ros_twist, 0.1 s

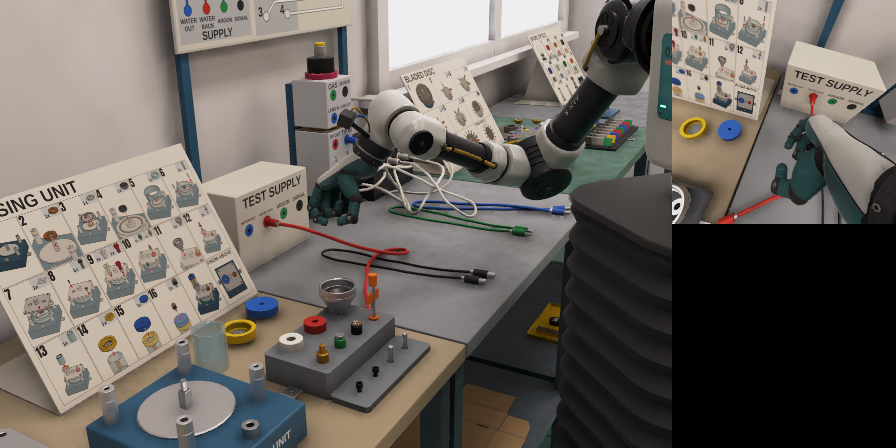R 460 -368 117, 20 38 -90, 61 -77 -19, 12, tips 17 28 106, 17 67 107, 6 43 74, -10 40 66, -21 39 60. Base. Camera 696 778 548, -19 -92 -34, -97 22 -4

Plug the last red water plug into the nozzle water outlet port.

twist: {linear: {x: -0.069, y: 0.140, z: -0.029}, angular: {x: -0.19, y: -0.21, z: 1.23}}
gripper: {position: 0.013}
thumb: {thumb_x: 0.000, thumb_y: 0.000, thumb_z: 0.000}
index: {index_x: 0.000, index_y: 0.000, index_z: 0.000}
middle: {middle_x: 0.000, middle_y: 0.000, middle_z: 0.000}
ring: {ring_x: 0.000, ring_y: 0.000, ring_z: 0.000}
little: {little_x: 0.000, little_y: 0.000, little_z: 0.000}
cmd_vel: {linear: {x: 0.000, y: 0.000}, angular: {z: 0.00}}
